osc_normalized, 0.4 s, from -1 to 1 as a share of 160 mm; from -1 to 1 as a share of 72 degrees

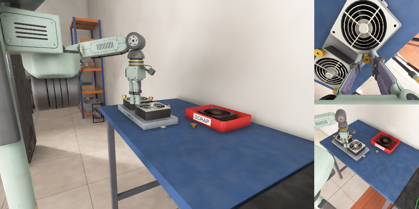R 555 64 91, 0 0 -100, -91 -41 0, 20. Base. Camera 95 -542 255, 68 70 -24, 72 -69 1

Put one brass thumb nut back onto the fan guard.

[-0.010, -0.003, -0.001, -0.003, 0.000, -0.711, 0.82, 0.000, 0.000, 0.000]
